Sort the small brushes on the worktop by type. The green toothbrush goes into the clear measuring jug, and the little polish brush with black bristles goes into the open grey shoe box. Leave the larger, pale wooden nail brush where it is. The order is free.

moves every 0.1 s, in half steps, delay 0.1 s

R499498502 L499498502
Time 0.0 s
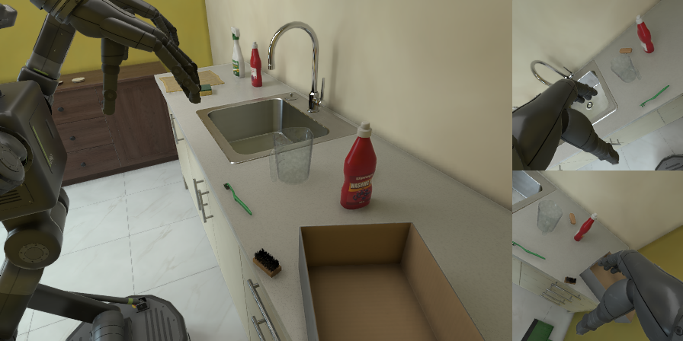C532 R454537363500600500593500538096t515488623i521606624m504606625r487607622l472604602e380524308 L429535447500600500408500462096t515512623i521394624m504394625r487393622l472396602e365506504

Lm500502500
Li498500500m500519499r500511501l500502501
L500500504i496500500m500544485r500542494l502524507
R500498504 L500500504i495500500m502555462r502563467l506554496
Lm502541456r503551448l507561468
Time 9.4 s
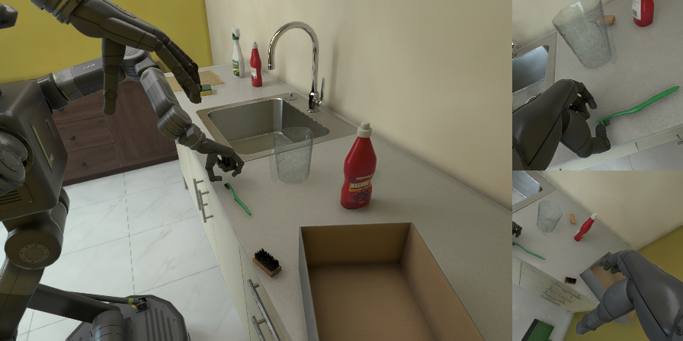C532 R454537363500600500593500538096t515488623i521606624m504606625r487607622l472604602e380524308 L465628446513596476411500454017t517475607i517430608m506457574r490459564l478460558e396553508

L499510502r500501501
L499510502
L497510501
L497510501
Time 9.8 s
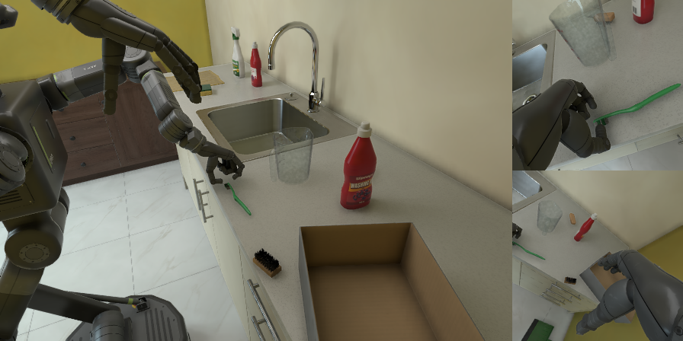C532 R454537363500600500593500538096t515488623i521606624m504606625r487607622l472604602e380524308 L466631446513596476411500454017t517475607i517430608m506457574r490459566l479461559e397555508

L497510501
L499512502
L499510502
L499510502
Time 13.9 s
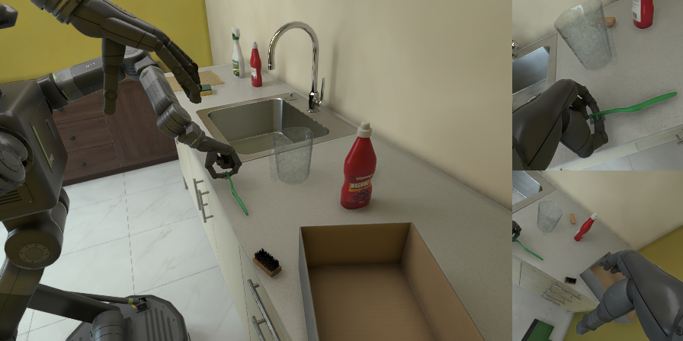C532 R454537363500600500593500538096t515488623i521606624m504606625r487607622l472604602e380524308 L465626446513596476411500454003t518467607i519442608m507456567r490459560l479460554e396552508

L513468501526516493500
L513464499529518492500
L514460497532520491500
L513460499534520490500e503478471
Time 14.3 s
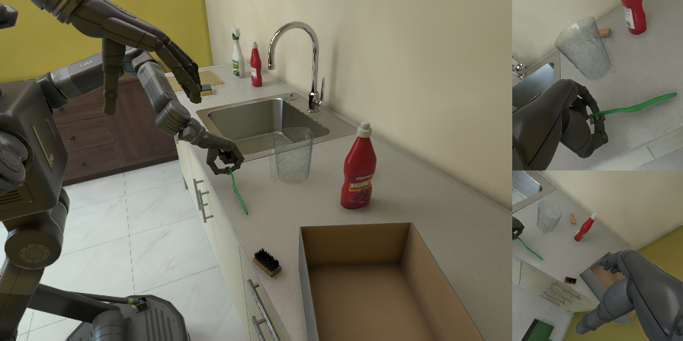C532 R454537363500600500593500538096t515488623i521606624m504606625r487607622l472604602e380524308 L468622446515598490407510464003t518467607i519442608m507456567r490459560l479460554e396548504

L513458499536520491500e506498481
L512460498534520490500e506510491
L510460496534520490500e507516494
L510456496534520490500e506516496
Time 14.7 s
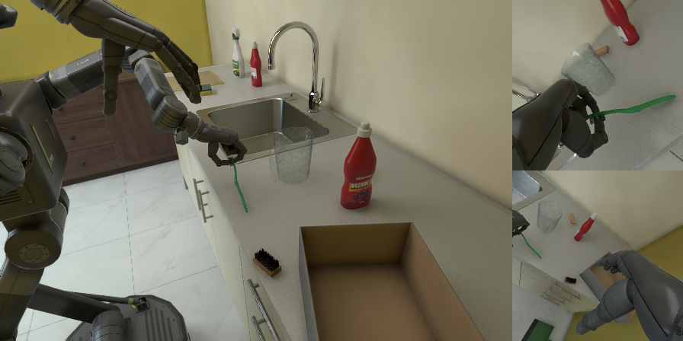C532 R454537363500600500593500538096t515488623i521606624m504606625r487607622l472604602e380524308 L471614446521597511405523481003t518467607i519442608m507456567r490459560l479460554e397546501

L512446498534520490500e505514498
L514436502532520489500e504512500
L519416506532518491500e500506504
L523402512529518492500i500504498e493480501
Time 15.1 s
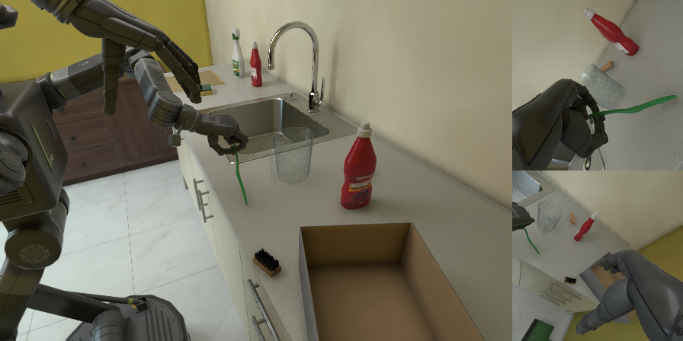C532 R454537363500600500593500538096t515488623i521606624m504606625r487607622l472604602e380524308 L474603446531591529405532501003t518467607i519442608m507456567r490459560l479460554e398548501

L524392514527516492500e486456497
L526386517525516491500t500498498l500500499e483446493
L527388518525516493500t500497498i501505498m500499499r500499498l500499499
L534396522526516493500t500498498i501504498
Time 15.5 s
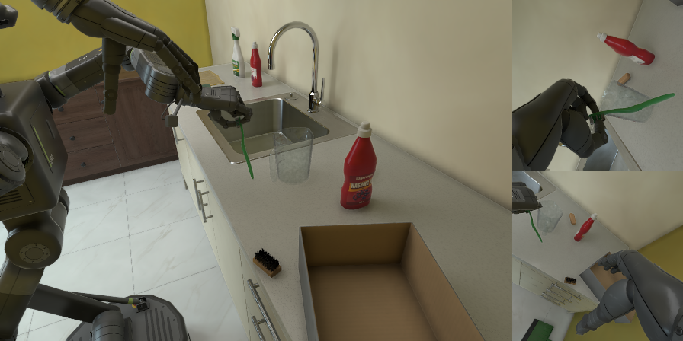C532 R454537363500600500593500538096t515488623i521606624m504606625r487607622l472604602e380524308 L480582449540582542408535519003t518467607i518442608m507456567r490459560l478460554e395542501

L550406531527516492500m500499498
L566420540527516492500t500497498i501505497m500500498r500499499l501500499e500494489
L579442549525516493500t500496498i501506497m500500498r500499498l500500498e512520492
L586466554522514494500m500500498e518530488
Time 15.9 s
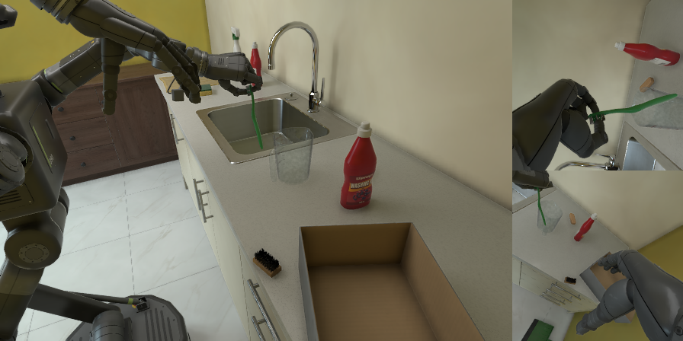C532 R454537363500600500593500538096t515488623i521606624m504606625r487607622l472604602e380524308 L490563455548571552413534535003t518467606i519442608m507455565r490458558l478459553e393536499

L583486551520512493500t500495497i501507496l500499499
L573496545516510493500
L557502536512508496500
L541500527508506497500
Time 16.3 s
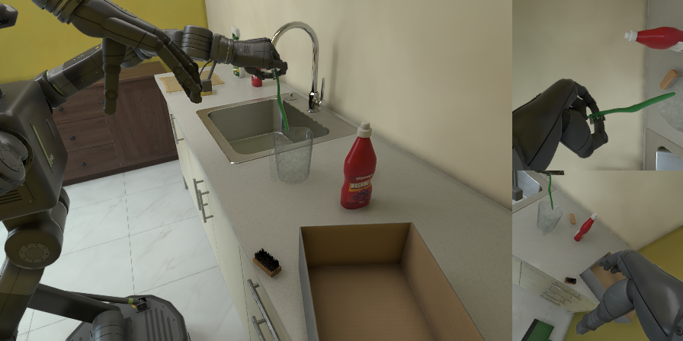C532 R455537363500600500593500538096t515488623i521606624m504606625r487607622l472604602e380524308 L506558464555562556417532546003t518467607i518442608m507455563r490457556l478458551e396541496

L522500515
hold
L497498501501500498500t500497498i501505498r500500499
Lt500499499i501503499m500500501r500500501l501501500
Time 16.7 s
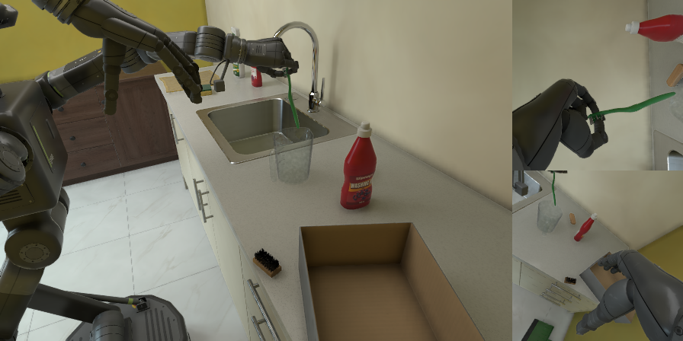C532 R455537363500600500593500538096t515488623i521606624m504606625r487607622l472604602e380524308 L512559468557559557419531550003t518467606i518442608m507455563r490457556l478458551e398543493

Lm500500502l501501501
L497512501502500501500r500501502l501501502
L500540500503500503500i500504498m500500502r500501502
L501570498505500504500
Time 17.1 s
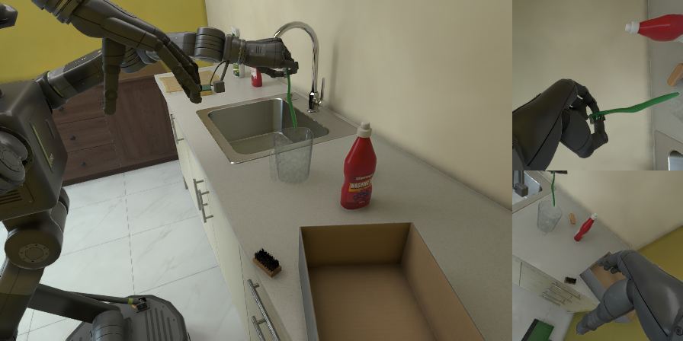C532 R454537363500600500593500538096t515488623i521606624m504606625r487607622l472604602e380524308 L512559468557558558419531550003t518467607i519442608m507455565r490457558l479459552e398543493

L502594494509500506500
L502602494509500506500e516564498
L502602494508500507500e516568493
L500592496508500507500
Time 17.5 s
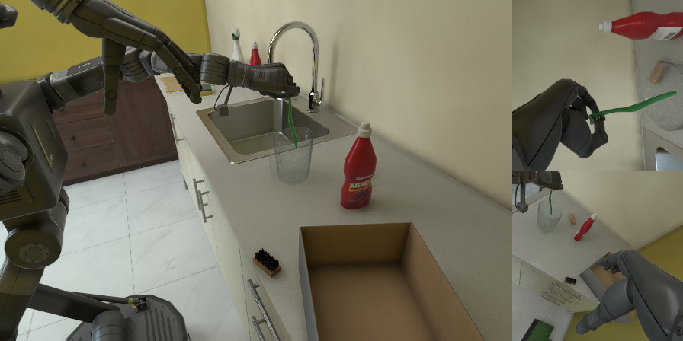C532 R454537363500600500593500538096t515488623i521606624m504606625r487607622l472604602e380524308 L513576467555557561418525551003t518467607i518442608m507455566r490458559l479459553e400551493

L499576497507500505500
L498558499506500502500
L498542499504500502500
L498526499
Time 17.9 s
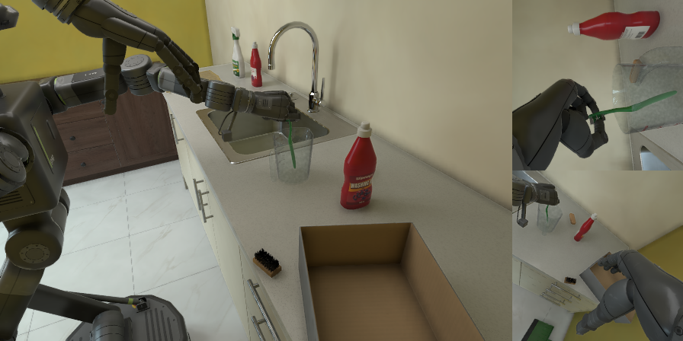C532 R455537363500600500593500538096t515488623i521606624m504606625r487607622l472604602e380524309 L514592466553556563417520552003t518467607i518442608m507455566r490458559l479459553e402560492

hold
L497500501
hold
hold
hold
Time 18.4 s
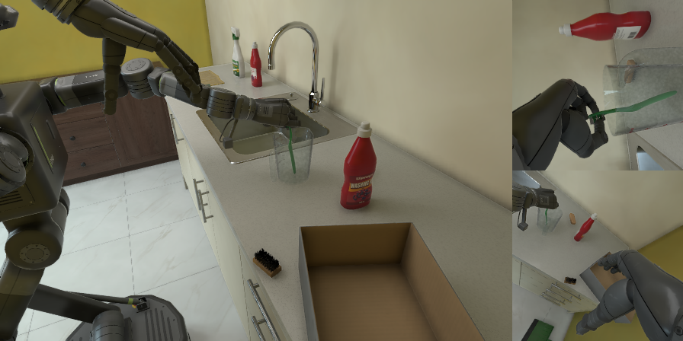C532 R455537363500600500593500538096t515488623i521606624m504606625r487607622l472604602e380524309 L514596466553556564417519552003t518467607i518442608m507455566r490458559l479459553e403562491

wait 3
Rt500505501i500495501m500494500r500495500l500496502 Lt500499499i501502499
Rt500511501i500489501m500489500r500489500l500492504 Lt499500500i500501500
Rt500511501i500488501m500488500r500488500 Lt500501500i500499500
Rt500513500i500488500m500488500r500488500l500495503 Lt500502500i499498500
Rt500512500i500489500m500488500r500488500l501494503 Lt501503500i500498499
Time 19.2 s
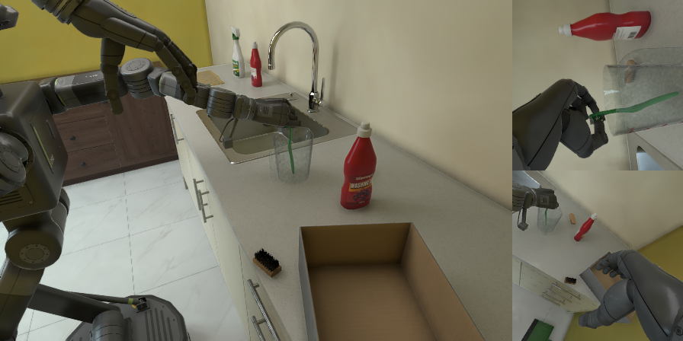C532 R454537363500600500593500538080t515499624i521593626m504595625r488595622l472597606e380524309 L514596466553556564417519552005t518468607i518441609m507455566r490458559l479459553e403562491

Rt500512500i500489500m500488500r500488500l501492503 Lt500504501i499497500
Rt500506500i500498500m500498500r500494500l501490502 Lt499505500i499493500m500501503r500500502l500500502
Rt501520498i500491499m500495499r500495500l500491501 Lt499503500i499494500m500501505r500502503l500502503
Rt500502500i500497500m500496500l500497500 Lt500501499m500500506r500502504l501502503
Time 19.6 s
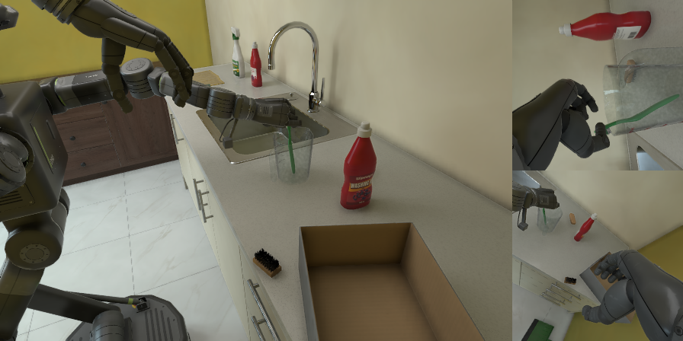C532 R454537363500600500593500538057t515512624i521584626m504584625r488583622l473586609e380524309 L514596466553556564417519552012t517473607i517435608m507456568r490458560l479459554e403562491

Rt500510499i500493500m500494500l500498500 Lm500500505r500502503l501502503
R497512501498498499500t499493500i500501500m500499500 L496490500r500500502l500500502
R497538501496496498500t500495500l500498500 L493480497r500500502l500500502
R498568499495492496500m500501500 L489466495t499505500i499495499r500500502
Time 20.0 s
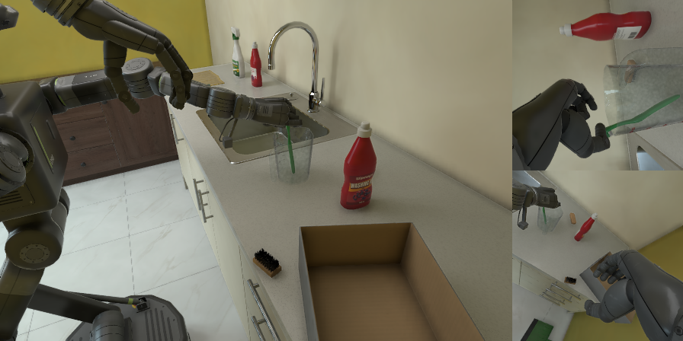C532 R455539363500600499592500539046t515518624i521578625m504579625r488580622l473583609e380524308 L513595466553556564417519552014t517473606i517433608m507456573r490460564l479461558e403562491

R498592499493488495500 L486452492t498511501i499489499r500500502l500500501
R498606499493486495500 L475444492t497515507i498485507
R496610498491488494500e517588464 L463440491t498515514i498483516
R497610501491488494500e512584470 L451444497t499515516i499486516
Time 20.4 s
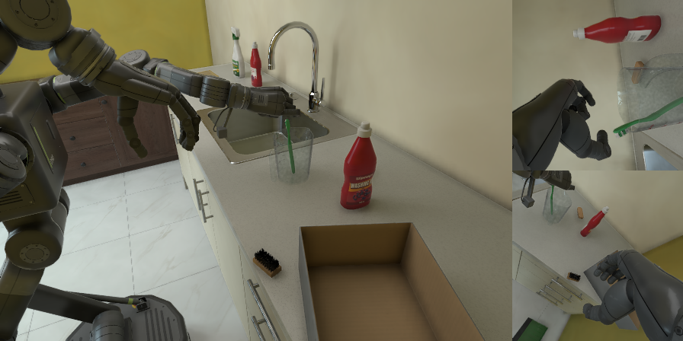C532 R455558362503600495589499546051t515514624i521580625m504580625r488580622l473582609e382537302 L510586464553556564417519552033t515486611i515419613m507456574r490460566l478461559e402557492

R498612504491486494500e501568477 L446444500t502518511i500484509e481462531
R507612505491484494500 L446450500t502516504i501485501e483470532
R519608506490486494500 L453456498t500511499i501489498
R535604510491488496500 L462464498t499507498
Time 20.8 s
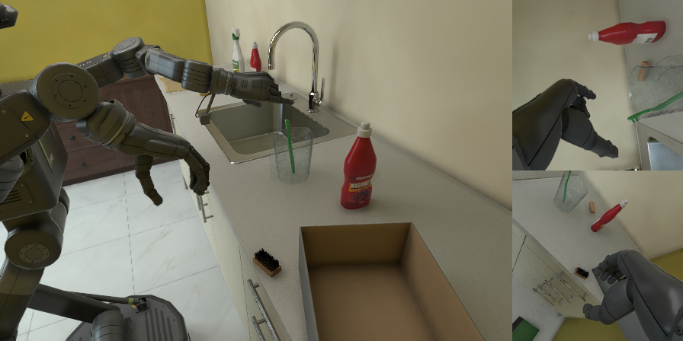C532 R456580362508599490584499554051t515514624i521580625m504580625r488580622l473582609e383551297 L500576463553556564417519553065t516507625i515398625m507456574r490460566l478461559e398549500

R550598514491488496500 L470470499
R567584521493488495500 L480480501
R583568525493488495500 L491490501
R592556529493490495500
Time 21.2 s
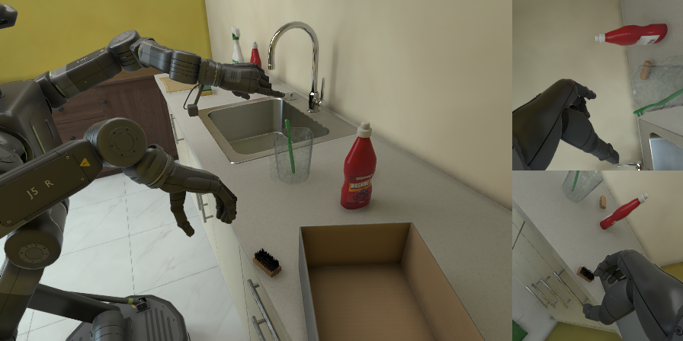C532 R467599365512598485579500561051t515514624i521580625m504580625r488580622l473582609e390557297 L495571463553556564417519552069t515512623i515399625m507456574r490460566l478461559e396545503

R595548532493492495500 L498498504
R587546529495494496500
R574546526495494496500e558572549
R550546516
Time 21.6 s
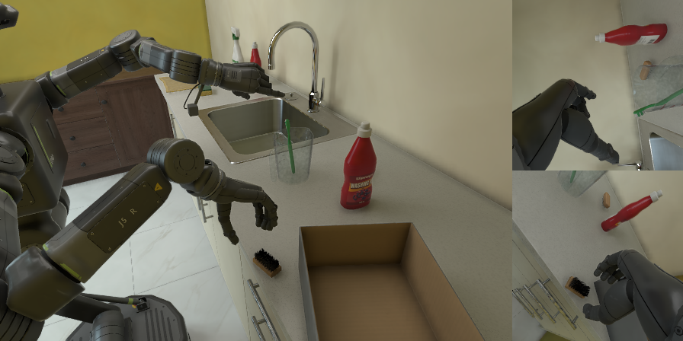C532 R486610370514597483576500565051t515514624i521580625m504580625r488580622l473582609e409582306 L495571463553556564417519552069t515512623i515399625m507456574r490460566l478461559e396544503

R527546509
R507534503
R500518500
R497502501
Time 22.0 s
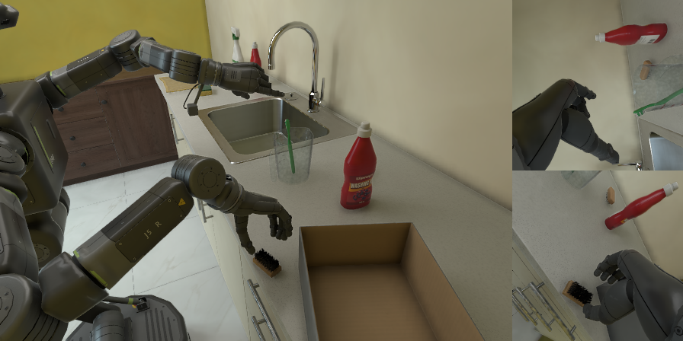C532 R491618371515597482575500566051t515514624i521580625m504580625r488580622l473582609e413588310 L495571463553556564417519552069t515512623i515399625m507456574r490460566l478461559e395544503

L497498501
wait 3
R497494501
R495494502
R495494502
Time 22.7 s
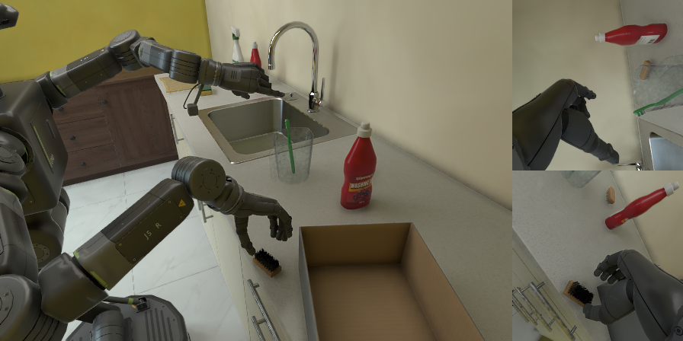C532 R492618372516597482575500566051t515514624i521580625m504580625r488580622l473582609e413588310 L495571463553556564417519552069t515512623i515399625m507456574r490460566l478461559e396544503

hold
R497496501
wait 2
R503508499
R506520496
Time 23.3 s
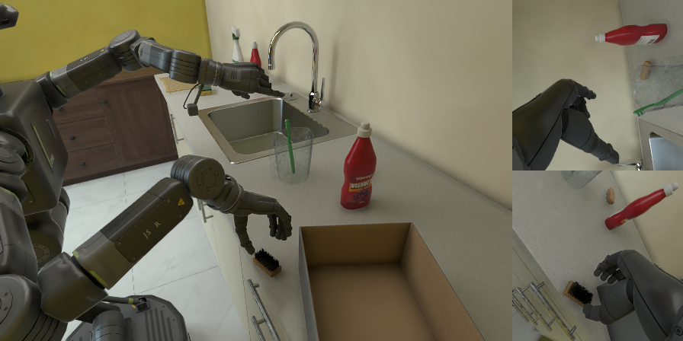C532 R491618372516597482575500566051t515514624i521580625m504580625r488580622l473582609e413588310 L495571463553556564417519552069t515512623i515399625m507456574r490460566l478461559e396544503

R509532495
R506538496t500502500i500499500m500499500r500498500l500499500
R503538499m500499500r500496500l500496500
R498534499t500507500i500497500m500499500r500495500l500495500
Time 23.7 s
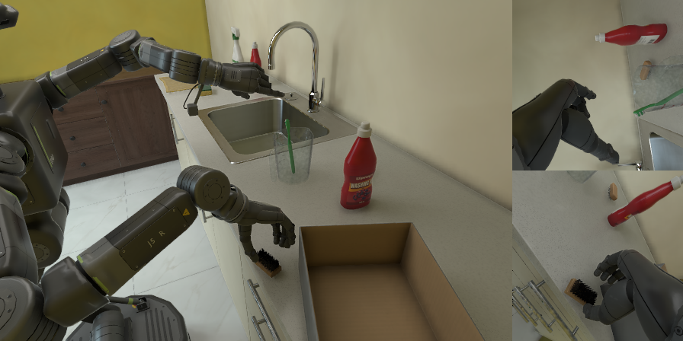C532 R493624371516597482575500566051t515514624i521580625m504580625r488580622l473582609e412590310 L495571463553556564417519552069t515512623i515399625m507456574r490460566l478461559e396544503

R497526501t500503500i500497500m500497500r500497500l500498500
R497520501t500504500i500495500m500495500r500496500l500496500
R497510501t500503500i500495500
R497502501i500496500m500495500r500497500
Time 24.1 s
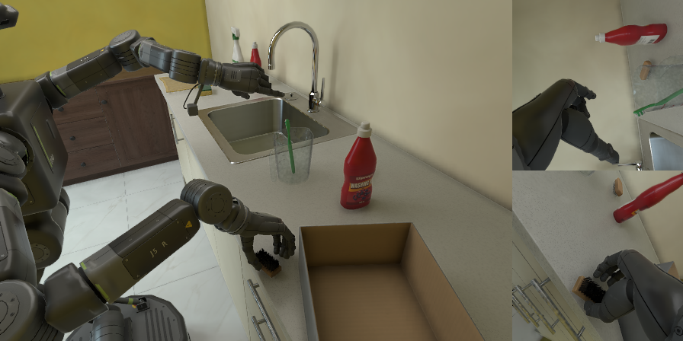C532 R493630370516597482575500566043t515519624i521576625m504577625r488575622l473578609e412591310 L495571463553556564417519552069t515512623i515399625m507456574r490460566l478461559e396544503

Rt500503500i500499500m500499500
Rt500508499i500497500m500498500r500496500l500496500
Rt501513498i500494499m500497499r500496500l500495500
Rt500501500i500497500m500497500l500497500
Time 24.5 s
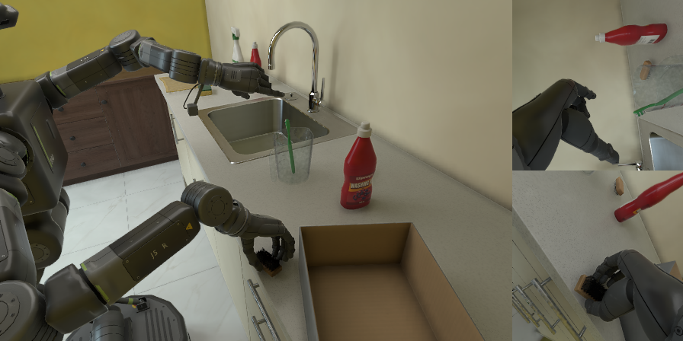C532 R493631370516597482575500566035t515523624i521572625m504573625r488572622l473574609e412591310 L495571463553556564417519552069t515512623i515399625m507456574r490460566l478461559e396544503

Rt499496501i500501500m500496500r500495500l500495500
Rm500496501r500495500l500495500
Rm500496500r500495500l500495500
Rt500499500m500495500r500494500l500495500
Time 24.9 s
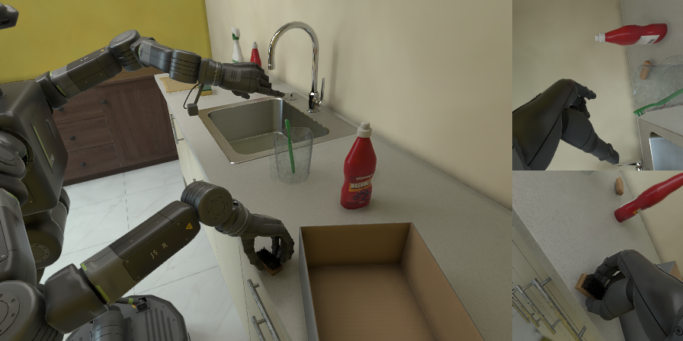C532 R493631370516597482575500566031t515524624i521571625m504568625r488566622l472568609e412591310 L495571463553556564417519552069t515512623i515399625m507456574r490460566l478461559e396544503

Ri500501500m500495500r500494500l500495500
Rm500495500r500494500l500495500
Rt500504500i500499500m500501500r500503500l500502500
Rt500511498i500496499m500500499
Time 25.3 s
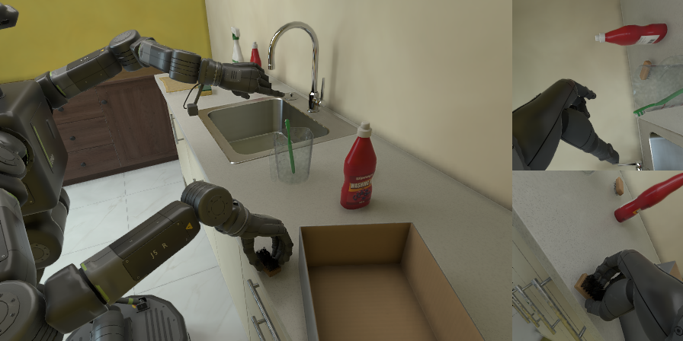C532 R493631370516597482575500566031t515522624i521572625m504563626r487560622l472561609e412591310 L495571463553556564417519552069t515512623i515399625m507456574r490460566l478461559e396544503

Rt501516497i500494499m500499499
R497494501i500494499m500496498r500501499
R497484501t500513497i500493499m500493498r500497499
R497470501r500498499l500499500
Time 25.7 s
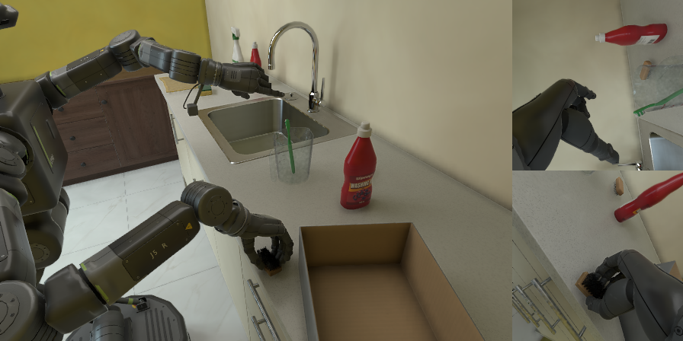C532 R493630370516597482575500566026t515527624i521570625m504566625r488564622l472565609e412591310 L495571463553556564417519552069t515512623i515399625m507456574r490460566l478461559e396544503

R497458501i500493499m500493498l500498500
R497452501t500512497m501493498r500499500
R497454501
R497464501
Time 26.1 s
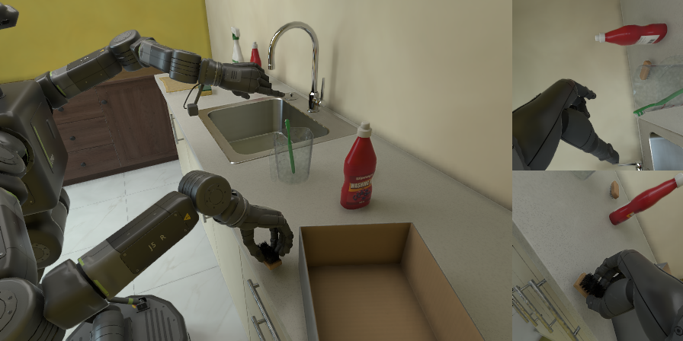C532 R493624370516597482575500566022t516528624i521567625m504564625r487563621l472563609e412590310 L495571463553556564417519552069t515512623i515399625m507456574r490460566l478461559e396544503

hold
R497492503
hold
hold
R496472490501506498500
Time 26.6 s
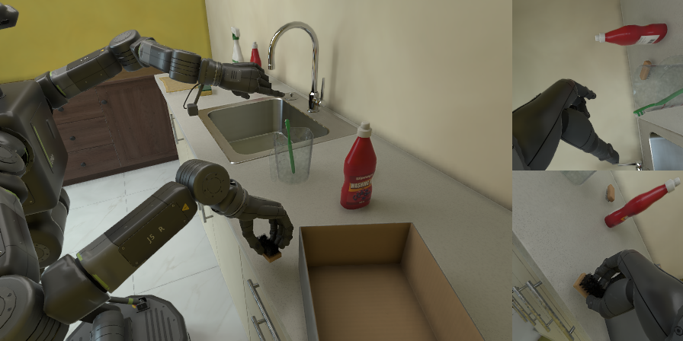C532 R493619370516597482575500566022t516528624i521567625m504564626r487563622l472563609e413589311 L495571463553556564417519552069t515512623i515399625m507456574r490460566l478461559e396544503

R496446479501514498500
R496418466501522498500
R498408458500526500500
R507402451500530500500
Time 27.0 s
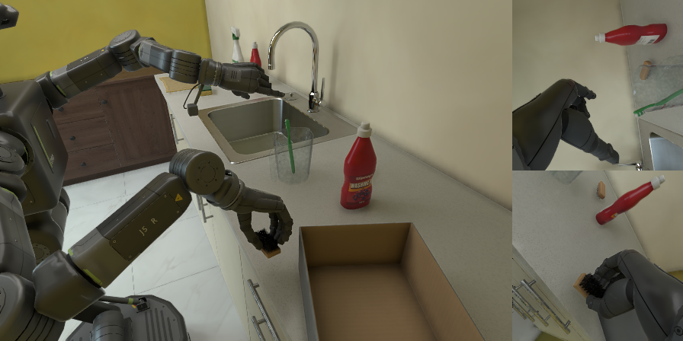C532 R493611367515597481580499560022t516528624i521567625m504564626r487563622l472563609e413586310 L495571463553556564417519552069t515512623i515399625m507456574r490460566l478461559e396544503

R519406447499532502500
R540416445499534502500
R559432444498534499500
R578456445498534499500t499512497m500493497r500498499
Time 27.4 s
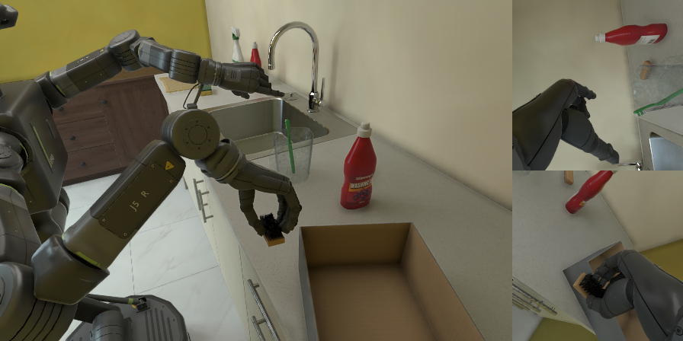C532 R497593356510597479591500541022t516528624i521567625m504564626r487562622l472563609e418583313 L495571463553556564417519552069t515512623i515399625m507456574r490460566l478461559e396544503

R590476448498532499500
R600492456498530499500
R604500467498530499500
R603512490499532497500
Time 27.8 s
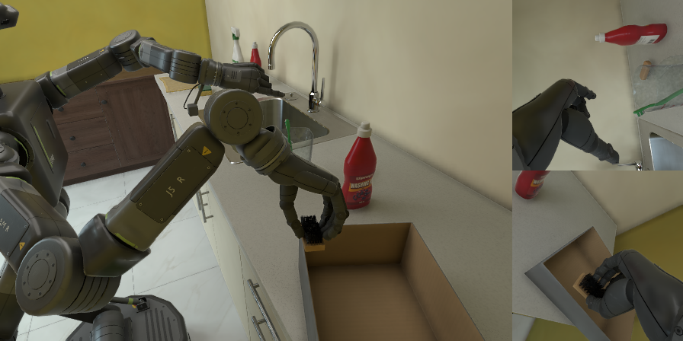C532 R514587345504597477598500520022t515528624i521567625m504564625r487562621l472563609e429581325 L495571463553556564417519552069t515512623i515399625m507456574r490460566l478461559e396544503

R596526513497532497500
R576552531497526497500
R553574539497518497500
R528596527497510497500
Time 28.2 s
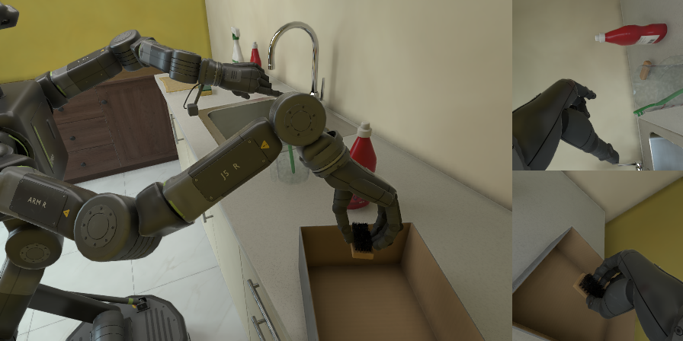C532 R533592346499597477600501499022t515528624i521567625m504564625r487562621l472563609e440577342 L495571463553556564417519552069t515512623i515399625m507456574r490460566l478461559e395544503

R512608513
R501604503500502500500
R497592501e489536491
R497578503e490530494
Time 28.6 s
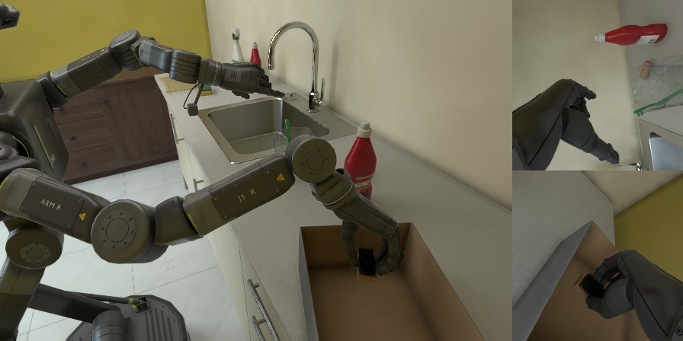C532 R538613349499597476600500494022t515528624i521567625m504564625r487562621l472563609e440586345 L495571463553556564417519552069t515512623i515399625m507456574r490460566l478461559e395544503

R497564503
R497546503
R497532501
R497514501
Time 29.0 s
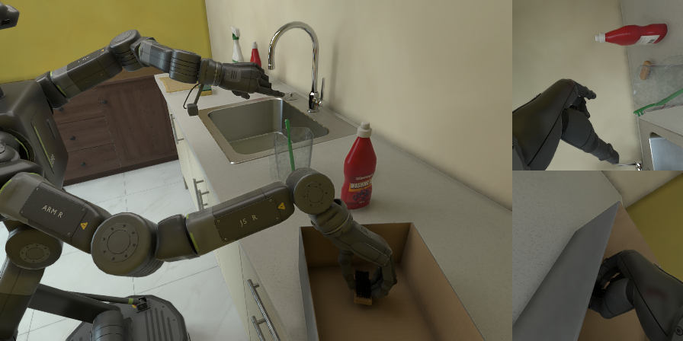C532 R538627349498597476600500494022t515528624i521567625m504564625r487562621l472563609e438591345 L495571463553556564417519552069t515512623i515399625m507456574r490460566l478461559e395544503

hold
hold
hold
Rt499509497i500497499m500495498r501500500
Rt499503500i500499500m500498500r501500500
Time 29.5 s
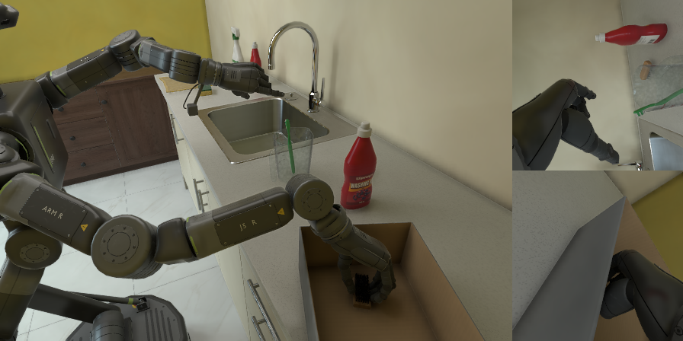C532 R538629349499597476600500494023t515527624i521566625m504563625r488562621l472563609e438592345 L495571463553556564417519552069t515512623i515399625m507456574r490460566l478461559e396544503

Rt500499500i500501500m500501500r500501500l500501500
R496498500t500499500i500502500m500502500r499501500l500502500
Rt500499500i500502500m500502500r499502500l500503500
Rt500498500i500502500m500503500r500503500l500503500
Rt500494500i500506500m500507500r500508500l500507500
Rt500492500i500509501m500509500r500511500l500512500
R497496501t500495500i500506501
